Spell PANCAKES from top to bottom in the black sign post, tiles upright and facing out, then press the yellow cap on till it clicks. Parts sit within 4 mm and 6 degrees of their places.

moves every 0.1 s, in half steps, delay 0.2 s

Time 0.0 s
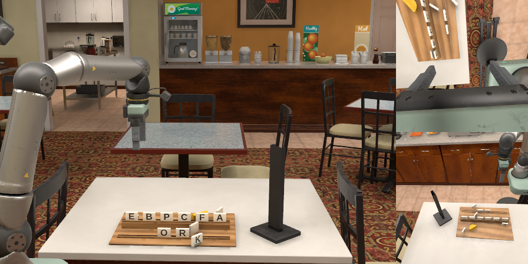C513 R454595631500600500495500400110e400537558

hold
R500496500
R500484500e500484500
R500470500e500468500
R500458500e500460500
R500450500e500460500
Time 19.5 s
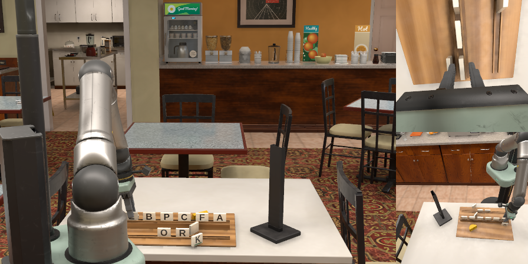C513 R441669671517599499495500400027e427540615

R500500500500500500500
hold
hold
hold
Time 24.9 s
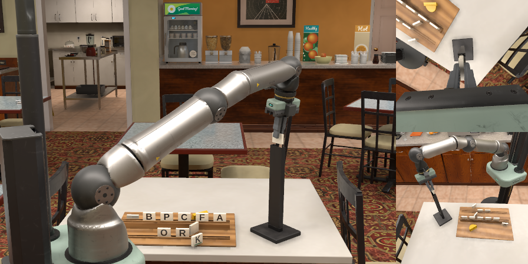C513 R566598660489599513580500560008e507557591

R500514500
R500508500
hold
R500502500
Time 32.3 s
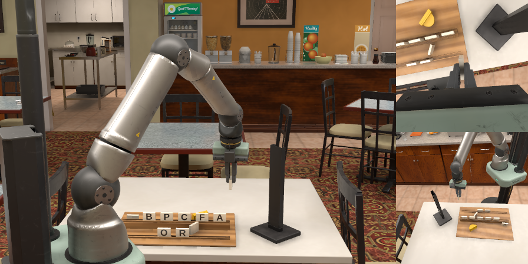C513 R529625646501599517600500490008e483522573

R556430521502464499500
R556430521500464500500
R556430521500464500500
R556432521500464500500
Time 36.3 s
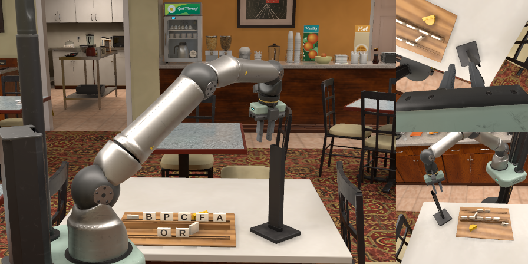C513 R553600662496598518594498535027e498538582

R478536506503536498500
R477538504503536498500
R477538504503536498500
R477538504503536498500
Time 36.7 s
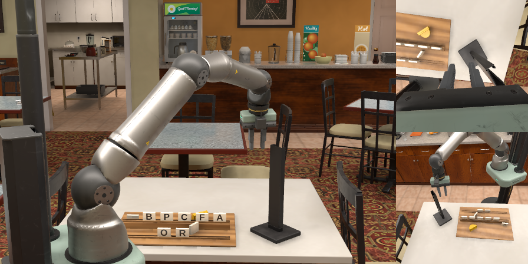C513 R547610663503598520600496504027e493533581

R477538504503536498500
R477538504503536498500
R477538504503536498500
R476538502503536498500
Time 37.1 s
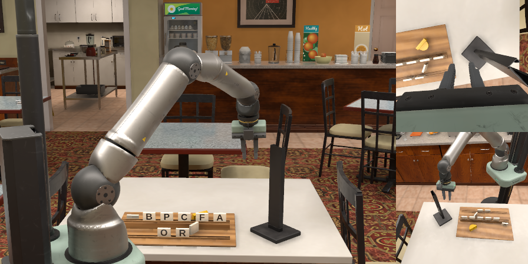C513 R543617664510597521598495479027e487529582

R476538502503536498500
R477536504503536498500
R477536504503536498500
R476538502503536498500
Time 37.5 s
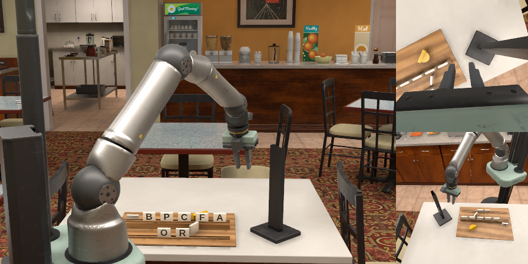C513 R537626665517596520588494453027e482528587

R478538501502536499500
R478538501502536499500
R476538502503538498500
R476538502503538498500
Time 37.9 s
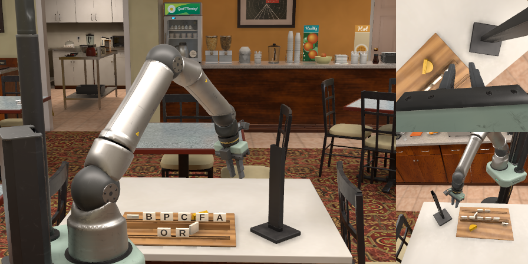C513 R532635666524596516568495427027e476529593

R476538502502536496500
R476540502502536496500
R476538502503536498500
R478538501503536498500
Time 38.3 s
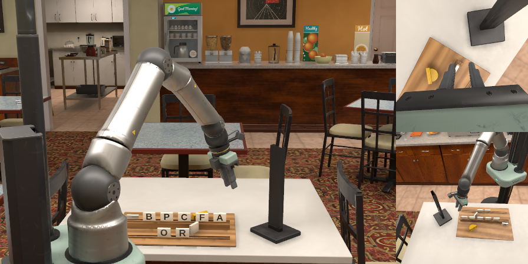C513 R527643666529595511548496412027e468532601

R478538501503536498500
R475540501503536498500
R478538501503536498500
R482538501502534499500
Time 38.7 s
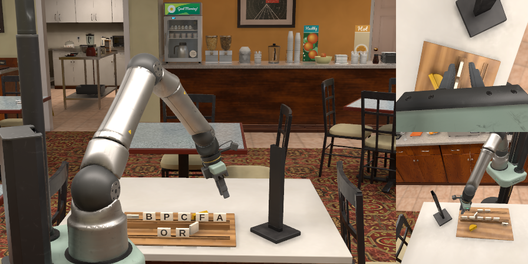C513 R522652666533594505521498402027e460537610

R488538500502532499500
R496530498502524499500
R499518498502514499500
R500508500502508499500
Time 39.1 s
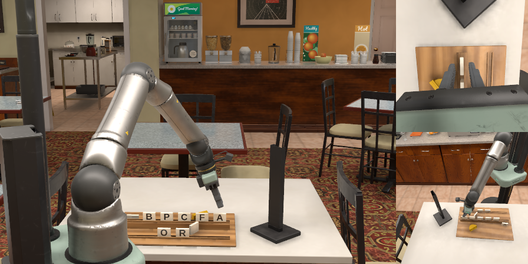C513 R519660666534594499498499400027e456543616

hold
hold
hold
R500510500
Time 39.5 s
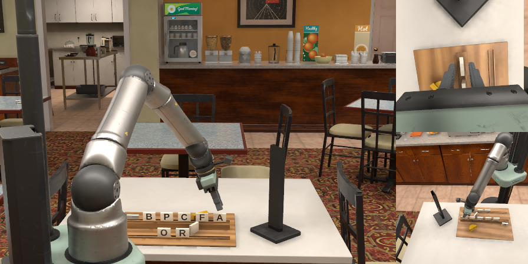C513 R519661667534594498494500400027e455544617

R500520500
R500528500
R498532501500498500500
R498528501
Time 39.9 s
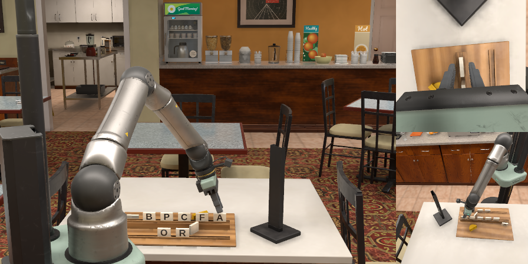C513 R519664666534594498494500400027e456547619

R500520500
R501510502
hold
hold
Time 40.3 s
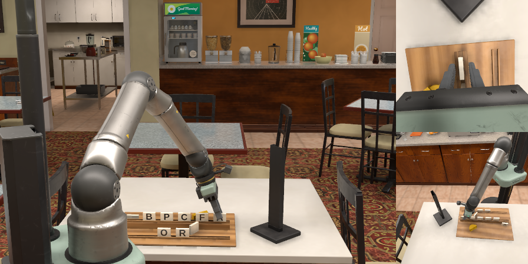C513 R519669667534594498495500400027e456549620

R500500500500500500473
hold
hold
hold
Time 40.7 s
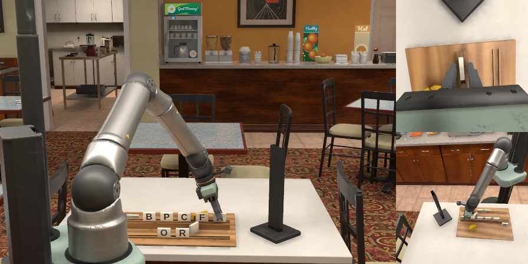C513 R519669667534594498495500400008e456550620

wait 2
R500488500
R500476500
R502460499500496500500
R507448500500490500500
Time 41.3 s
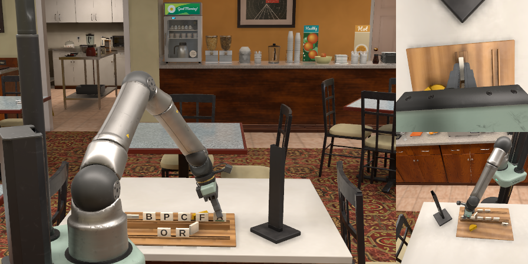C513 R519666667534594498496500400008e456548619

R515446498498480501500
R520452498498472501500
R525454499500466500500
R525454499501464502500
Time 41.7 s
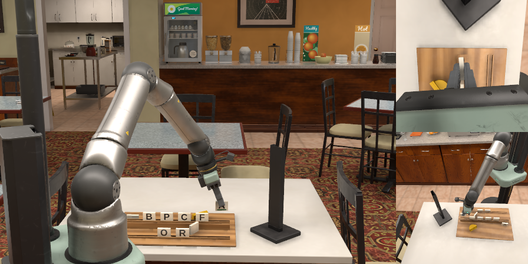C513 R522655666534594503510499400008e459540613

R527456498501462502500
R527456498500462500500
R524456498500462500500
R524454498500464500500
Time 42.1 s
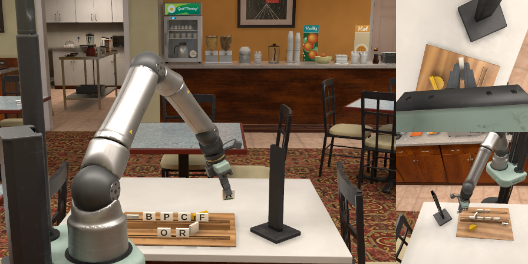C513 R527645666532594513538500408008e466533603

R525454499500464500500
R523456500501462502500
R524456498501462502500
R524454498500464500500
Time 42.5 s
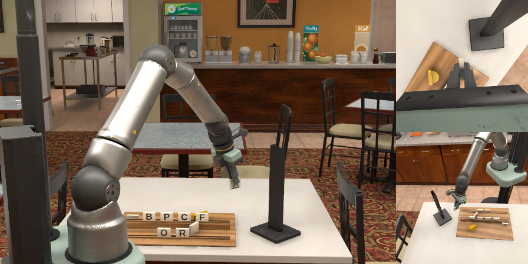C513 R533635666526594521563500422008e474528593

R522456499500464500500
R524458498500462500500
R526456497501462502500
R522456499501462502500
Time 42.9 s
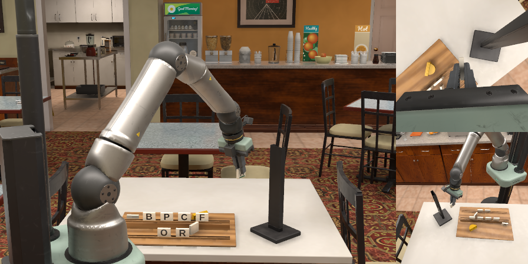C513 R538625665519594528583500444008e482526584

R522456499500462500500
R523456496500464500500
R523456496500462500500
R524456498500462500500
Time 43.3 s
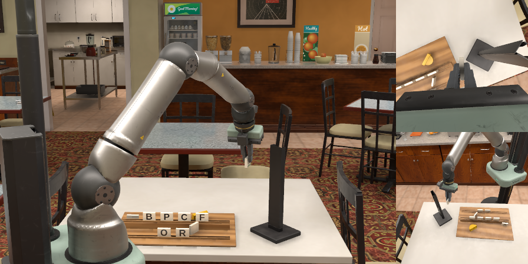C513 R543615665510594532595500470008e488527577

R524456498501464502500
R521456497501464502500
R522458494500462500500
R523456496502462499500
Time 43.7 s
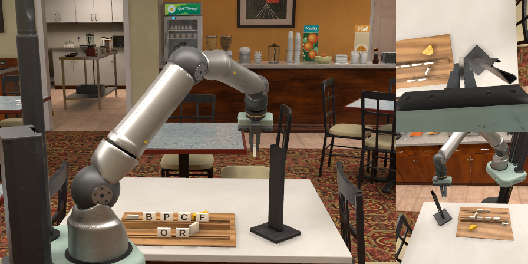C513 R548605664500594534600501498008e495530574

R525460495500462500500
R527464494500464500500
R534478494500464500500
R540488493500462500500
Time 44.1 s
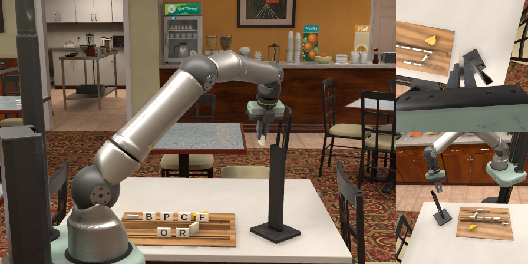C513 R554596662490594533596500527008e501536574

R543498494500464500500
R540504493500468500500
R531504494500476500500
R520504495500484500500
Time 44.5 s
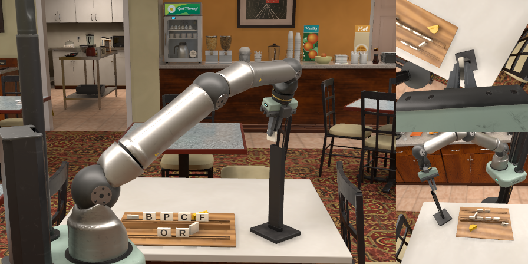C513 R563594661482594529585500553008e509550581

R508502498
hold
R500500500500500500500
hold
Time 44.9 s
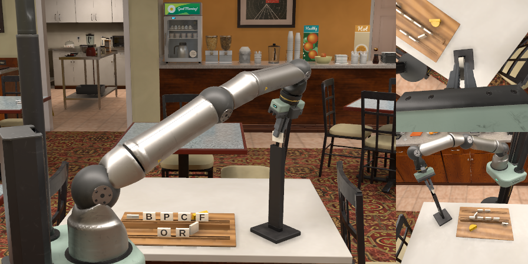C513 R565595660480594528581500559008e511556585

hold
R500504500
R501510502
R503516501
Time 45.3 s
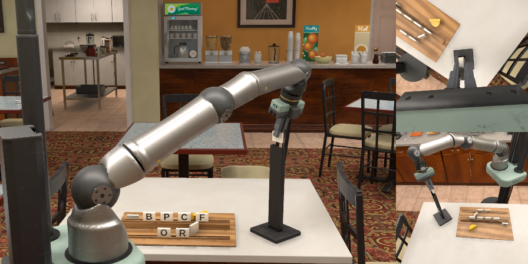C513 R566595660479594528581500559008e511556585

R502520499
R501520497
R500518500
R500514500
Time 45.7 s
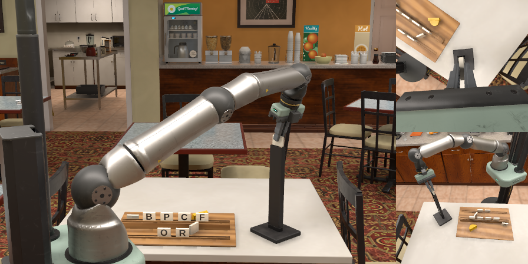C513 R566599660479594528581500559008e511556583

R500510500
hold
hold
hold
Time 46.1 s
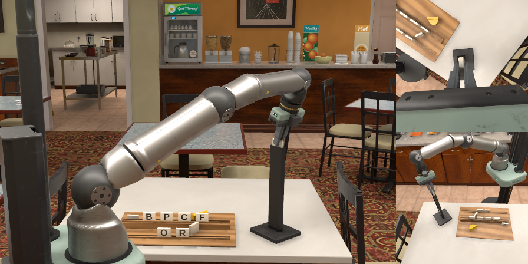C513 R566602660479594528581500559008e512556582

R500500500500500500519
hold
hold
hold
hold
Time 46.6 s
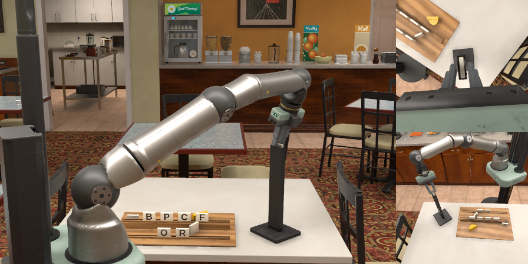C513 R566602660479594528581500559027e512556582

hold
hold
R490496503500500500505
R477490504499500498522
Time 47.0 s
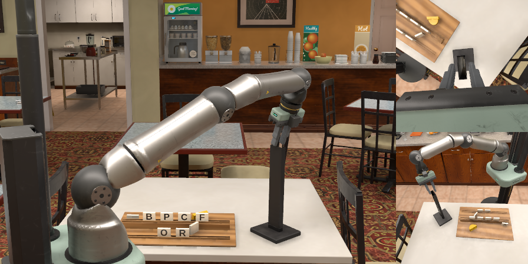C513 R566602660479594528581500559027e512556583

R453486507496504498500
R431486508492510498503
R414496508489514497500
R408510509486518496500e453436483
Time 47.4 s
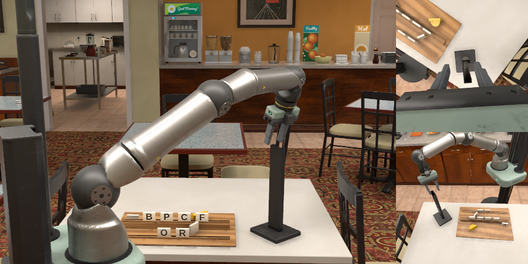C513 R558600661481595526582501557052e506545579

R412534507485520495500e457452493
R419556508485518495500e459466505
R423568507485518497500
R426572508485520497500
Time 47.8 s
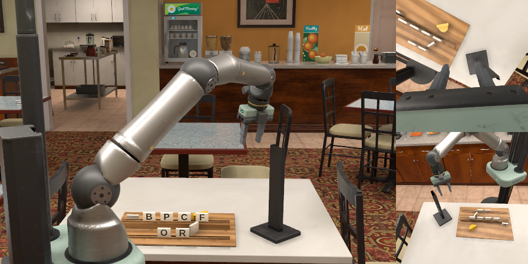C513 R539605663488598518589503545052e496534578

R428574507485520495500
R427574505485520495500
R427574505484520496500
R428574507484520496500
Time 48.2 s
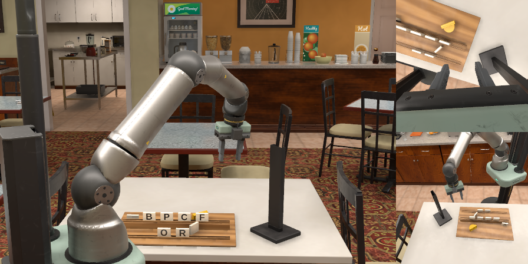C513 R522621665493599508595504530052e489532584

R426574508485518495500
R425574506485518495500
R425574506485520495500
R428574507485520495500
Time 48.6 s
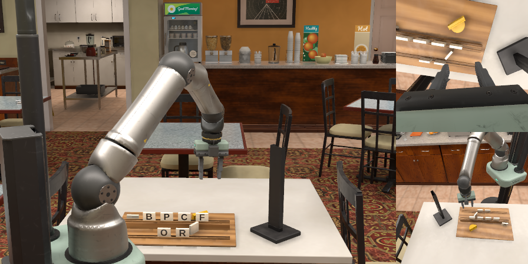C513 R505638666497600497599504515052e483535595

R436574505486518496500
R449570504486516496500
R470552501489512497500
R487532501495508499500
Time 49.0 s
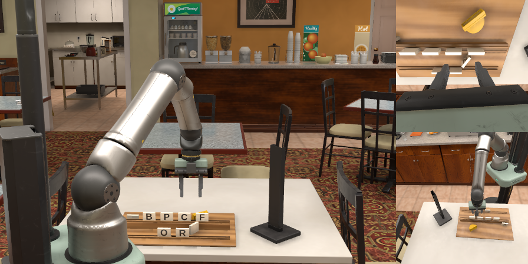C513 R490655668499599486600501500052e477542607

R497514499
hold
hold
R500500500
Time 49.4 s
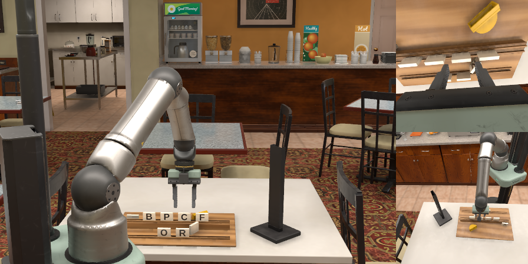C513 R488661668499598482600500494052e476545610

R500502500
R500508500
R498518501
R498528501
R500534500
R500528500
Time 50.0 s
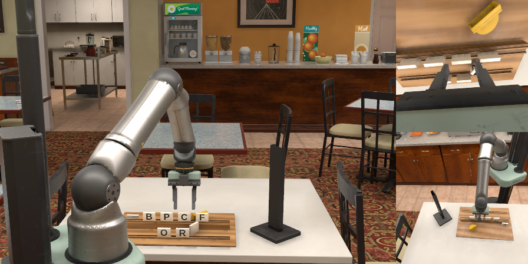C513 R487664668499598483600500494052e477547611

R500518500
R500508500
hold
R500500500501500502480
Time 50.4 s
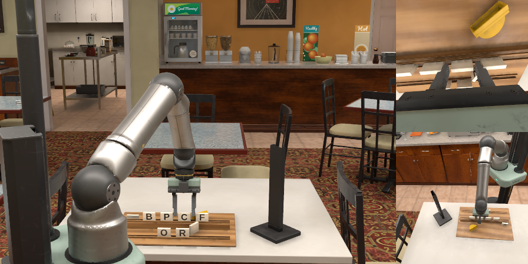C513 R487669668499598482600500494052e477550613

hold
hold
hold
hold
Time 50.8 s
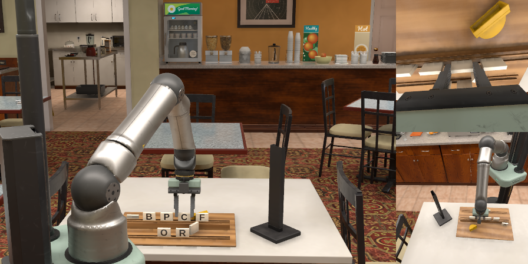C513 R487669668499599483600501494043e478550612

hold
R500490500
R500478500500498500500
R504460500500494500500
R512448500500490500500
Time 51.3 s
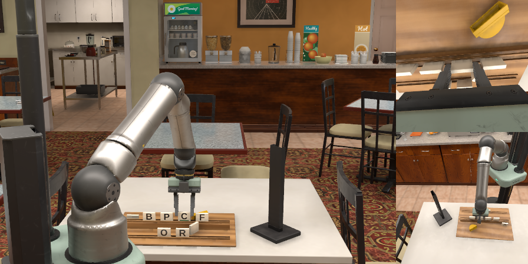C513 R487667668499599483600501495043e477549612

R524448498500482500500
R535452496499472498500
R541454495499466498500
R544454495500462500500
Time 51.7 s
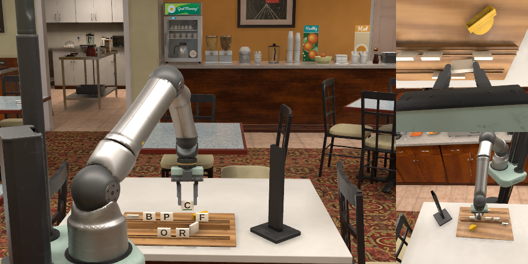C513 R492656668502599483600500510043e478543607

R545456494498462501500
R545458494500464500500
R544458495500462500500
R544456495500462500500
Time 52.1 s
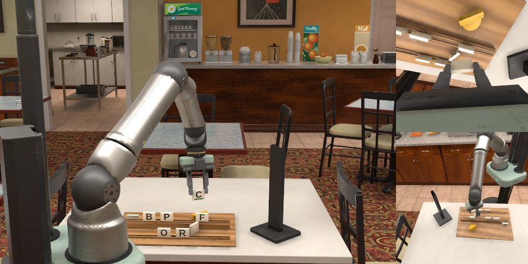C513 R502646666506599484593500538043e481539601

R545456497500464500500
R545456494500464500500
R544458495500462500500
R544456495500462500500
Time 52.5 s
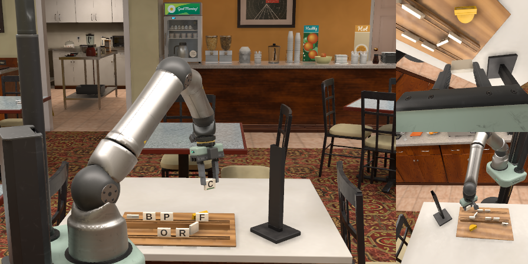C513 R512636665510599486578501563043e484537596

R544456495499464498500
R544456495499464498500
R543456498500462500500
R544458495500462500500
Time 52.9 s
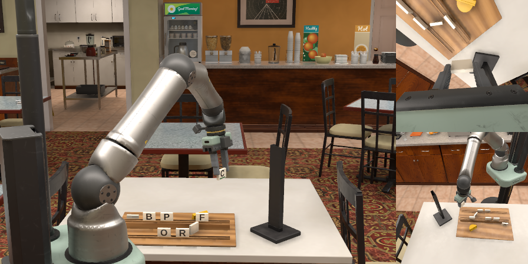C513 R522626664514598490556501583043e486534591

R545456494500464500500
R544456495500464500500
R543456498500462500500
R545458497500462500500
